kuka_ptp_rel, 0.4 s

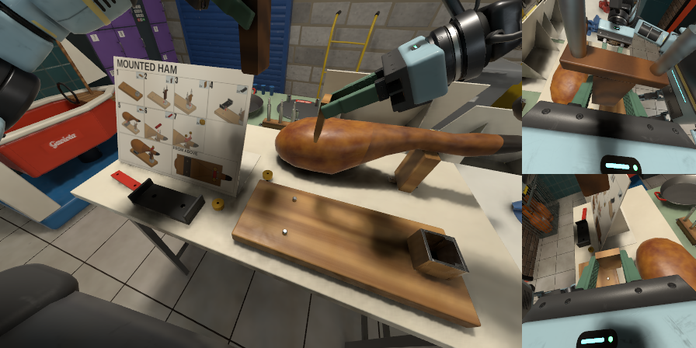R joints 119 33 -54 100 -76 70 -11, 527 -25 254, 14 80 -58, 98 -17 0, 39. L joints 142 34 -73 66 144 -88 -50, 552 115 360, -14 -84 -53, -99 16 0, 50. Torso joints 322. Base. Head 14 45. Camera 220 20 375, 69 17 -70, 25 -97 0

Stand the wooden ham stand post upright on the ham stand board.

R: PTP_REL {A1 0.02, A2 -0.10, A3 -0.05, A4 -0.11, A5 -0.04, A6 0.01, A7 -0.02}
R: GRIP(28.7)
L: PTP_REL {A1 -0.04, A2 0.00, A3 0.00, A4 -0.11, A5 0.01, A6 -0.07, A7 -0.09}
L: GRIP(39.7)
SET_base({forward 11.4, left -57.6, turn_left 1.99})
